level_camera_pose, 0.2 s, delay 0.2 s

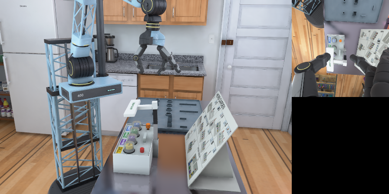R 24 242 1133, -3 100 1, 99 3 -11, 60, tips 0 -43 176, 30 123 158, 0 40 178, -30 124 157. Camera 1538, 0 31 95, 100 -1 0
R506561533497600501599503489060t500500500i500500500m500500500r500500500

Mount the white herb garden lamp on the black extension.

done
